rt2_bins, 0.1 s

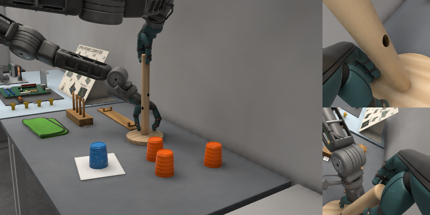R 637 -78 1101, -1 -2 -100, 26 97 -3, 44, tips 15 17 124, 21 76 125, 4 76 125, -13 77 122. L 666 -47 833, -3 -10 -99, -88 47 -2, 42, tips 14 -19 124, 21 -76 126, 4 -75 125, -13 -76 122. Base. Camera 7 -1094 1262, 55 79 -27, 82 -56 2

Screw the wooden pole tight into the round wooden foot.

0 128 128 128 129 127 159 139 128 128 128 128 128 128 128 128 128 128 128 128 128 128 128 128 128 128 122 128 128 128 128 128 128 128 128 128 128 128 128 128 128 128
